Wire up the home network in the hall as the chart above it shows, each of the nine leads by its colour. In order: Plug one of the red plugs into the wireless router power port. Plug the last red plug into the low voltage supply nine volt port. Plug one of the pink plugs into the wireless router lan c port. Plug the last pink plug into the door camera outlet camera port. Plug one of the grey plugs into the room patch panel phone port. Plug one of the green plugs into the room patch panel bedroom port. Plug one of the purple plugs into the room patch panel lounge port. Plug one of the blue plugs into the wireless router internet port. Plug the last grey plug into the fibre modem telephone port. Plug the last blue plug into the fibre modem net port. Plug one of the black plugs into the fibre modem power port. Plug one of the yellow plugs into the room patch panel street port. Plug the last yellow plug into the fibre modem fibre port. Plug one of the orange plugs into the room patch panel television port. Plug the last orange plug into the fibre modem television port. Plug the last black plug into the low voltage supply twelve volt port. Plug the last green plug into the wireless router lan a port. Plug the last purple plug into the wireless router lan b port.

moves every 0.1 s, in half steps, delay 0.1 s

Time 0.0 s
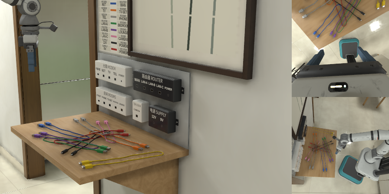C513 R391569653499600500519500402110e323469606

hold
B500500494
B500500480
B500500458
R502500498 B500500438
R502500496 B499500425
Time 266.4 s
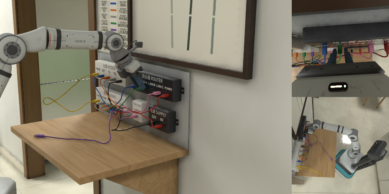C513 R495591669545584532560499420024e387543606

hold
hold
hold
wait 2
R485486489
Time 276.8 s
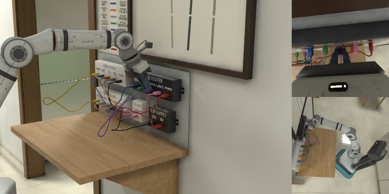C513 R502591659540587528557500418014e393546605

R515500511
R517500513
R521500513
R523500516
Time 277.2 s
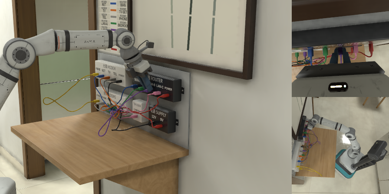C513 R503591659539588527557500418014e395548606

R523500516
R504502502500500498500
R504502502502502496500
hold
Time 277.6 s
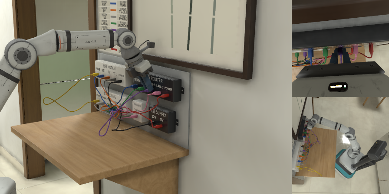C513 R503591660539588527558500418014e396548606

hold
hold
hold
R502500500502500496500
R500500500
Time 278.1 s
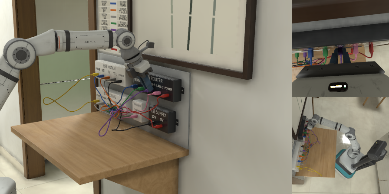C513 R503591660540588528557500418014e395547606

R498500498
hold
hold
R498498498498500500510
R498498498498500502509
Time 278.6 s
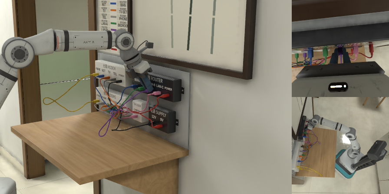C513 R503591660541586529557500418014e394547605

hold
R498500498500500500500
R500500500
hold
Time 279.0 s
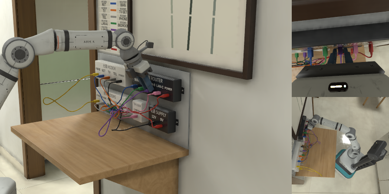C513 R503591659541587528557500418023e394547605

hold
hold
R487484491500500500503
R473468482
R462450473500500502500
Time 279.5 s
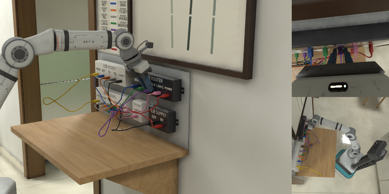C513 R502590659541587528557500418023e393546605

R456446469498500504500
R441454458496500506500
R421466446496500506500
R414478440495500508500
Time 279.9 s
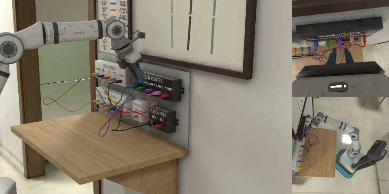C513 R493580652539588527557500418026e385541601

R414486442495500508500
R423494447495500508500
R433496453495500508500
R448496464495500508500
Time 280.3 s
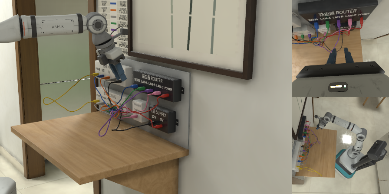C513 R476577640535590525557500418026e368535593

R462496473
R479498485
hold
hold
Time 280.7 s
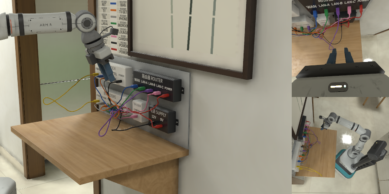C513 R467576634532592523557500418026e361534590

hold
hold
R500500500
hold
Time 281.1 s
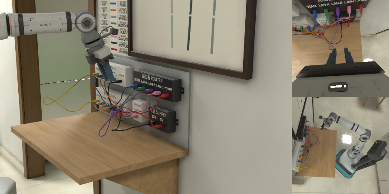C513 R467576634532592523557500418026e361534590

hold
hold
hold
hold
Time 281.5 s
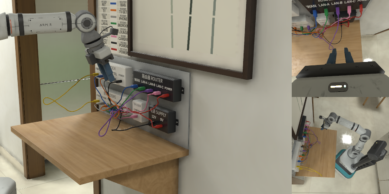C513 R467576634532592523557500418026e361534590

hold
